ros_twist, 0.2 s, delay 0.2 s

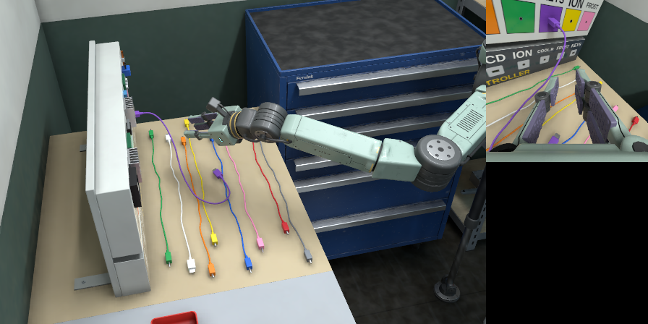R 990 79 144, 76 -51 -41, -42 -86 29, 26. Base. Camera 814 1185 914, 4 -78 -62, -100 -3 -3

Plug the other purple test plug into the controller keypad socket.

twist: {linear: {x: -0.076, y: 0.061, z: -0.116}, angular: {x: -0.04, y: -0.02, z: -0.66}}
gripper: {position: 0.026}
cmd_vel: {linear: {x: 0.000, y: 0.000}, angular: {z: 0.00}}
